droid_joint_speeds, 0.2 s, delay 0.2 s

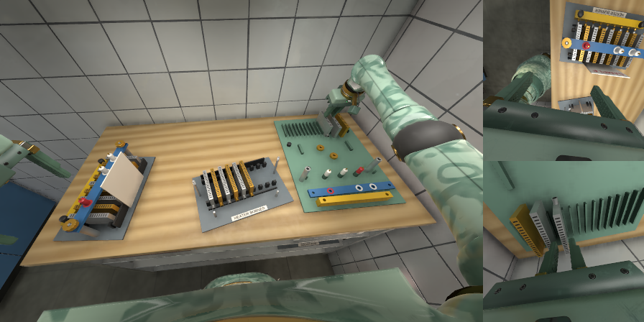R joints 76 31 -38 37 77 -94 -158, 686 -436 98, 31 0 -95, -1 100 0, 21. L joints 63 85 -31 139 156 -136 6, 301 343 248, 1 0 -100, 98 -18 1, 110. Torso joints 309. Base. Camera 152 -7 517, 61 -6 -79, -10 -100 0

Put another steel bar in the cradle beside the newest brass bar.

[-0.11, -0.04, -0.02, -0.09, -0.10, 0.23, -0.09, 0.81, 0.00, 0.00, 0.00, 0.00, 0.00, 0.00, 0.00, 0.00, 0.000, 0.000, 0.000, 0.00]
